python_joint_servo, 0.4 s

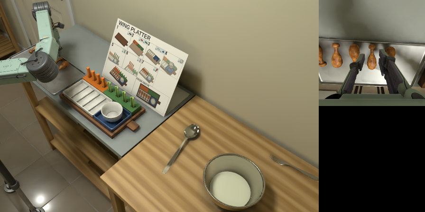R joints 63 102 -75 120 -72 96 58, 624 -5 68, 0 0 -100, 3 -100 0, 38. Torso joints 603. Base. Camera 28 -1244 1035, 51 45 -74, 66 -75 0
arm.servo_j([1.101, 1.779, -1.317, 2.101, -1.263, 1.676, 1.009])
arm.gripper.move(0.038)
torso.move(0.603)
base.move(0.000, 0.000, 0.000)

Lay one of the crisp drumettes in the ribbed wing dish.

arm.servo_j([1.108, 1.742, -1.383, 2.139, -1.328, 1.633, 1.011])
